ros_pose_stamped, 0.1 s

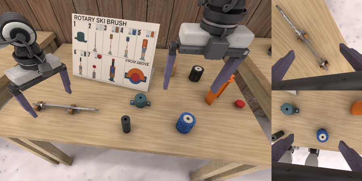R 424 -121 209, 0 0 -100, 0 -100 0, 128. L 403 348 96, -7 14 -99, -90 42 12, 128. Camera 148 8 485, 66 7 -75, 11 -99 0
right_pose: {position: {x: 0.4236, y: -0.1211, z: 0.2086}, orientation: {x: 1.000, y: 0.000, z: 0.000, w: 0.000}}
right_gripper: {position: 0.1280}
left_pose: {position: {x: 0.4030, y: 0.3480, z: 0.0963}, orientation: {x: -0.535, y: 0.842, z: 0.077, w: 0.009}}
left_gripper: {position: 0.1280}

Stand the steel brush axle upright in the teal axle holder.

right_pose: {position: {x: 0.4237, y: -0.1210, z: 0.2095}, orientation: {x: 1.000, y: 0.000, z: 0.000, w: 0.000}}
left_pose: {position: {x: 0.4111, y: 0.3540, z: 0.1011}, orientation: {x: -0.593, y: 0.798, z: 0.101, w: 0.044}}
